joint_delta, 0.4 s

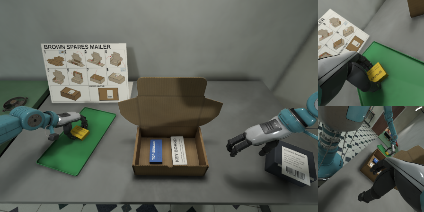R joints 51 72 -53 112 107 -67 -60, 382 -275 942, 0 0 -100, 2 100 0, 76, tips 15 1 125, 21 93 125, 4 93 126. L joints 57 58 -70 80 76 -35 -6, 550 353 820, 0 0 -100, -90 43 0, 46, tips 15 -15 125, 21 -76 126, 4 -76 126. Torso joints 321. Base. Head 0 45. Camera 145 0 1380, 71 0 -70, 0 -100 0

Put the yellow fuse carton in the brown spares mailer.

R500500500500500500500499t500500500i500500500m500500500 L500500500500500500500484t501492499i500504500m500502499 B500500500 E501500
